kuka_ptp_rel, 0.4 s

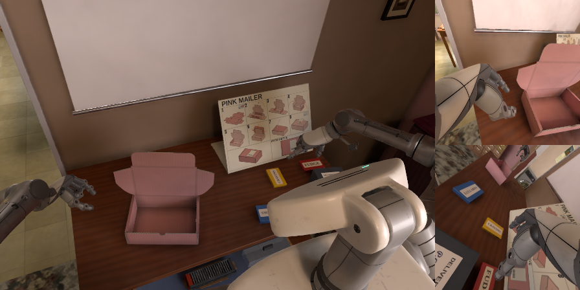R joints 40 77 -47 95 112 -51 -67, 624 -428 874, 21 -2 -98, 24 97 3, 73, tips 9 -10 133, 16 112 134, 6 47 80, -11 44 71. L joints 44 83 -55 101 121 -33 9, 623 357 932, -13 -62 -77, -98 20 0, 23, tips 14 -23 134, 17 -78 136, 7 -47 80, -11 -43 71. Torso joints 709. Base. Camera -63 258 1745, 67 -30 -68, -36 -93 6

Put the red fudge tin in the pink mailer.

R: PTP_REL {A1 0.41, A2 -7.18, A3 3.53, A4 -20.55, A5 3.43, A6 -11.68, A7 -21.29}
R: GRIP(73.8)
L: PTP_REL {A1 0.12, A2 0.27, A3 -0.30, A4 0.48, A5 -0.55, A6 0.55, A7 0.88}
L: GRIP(23.5)
